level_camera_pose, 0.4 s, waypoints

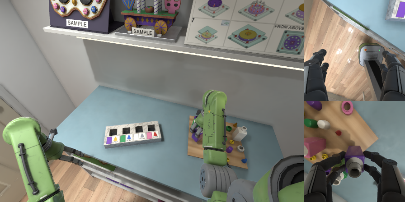R 268 647 403, 0 100 0, -84 0 -55, 38, tips 18 -26 146, 18 28 146, -18 27 146, -18 -27 146. L -391 599 218, 0 100 0, 99 0 17, 126, tips 18 74 147, 18 -74 147, -18 -74 147, -18 74 147. Base. Head -10 45. Camera 765, 0 71 71, 100 0 0
R567662351500600500416500445038t500500500i500500500m500500500r500500500 L402650304500600500599500517126t500500500i500500500m500500500r500500500 B500500500 E500500

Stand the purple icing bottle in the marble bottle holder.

R527655345500600500440500420023t500511496i500484496m500484495r500515496
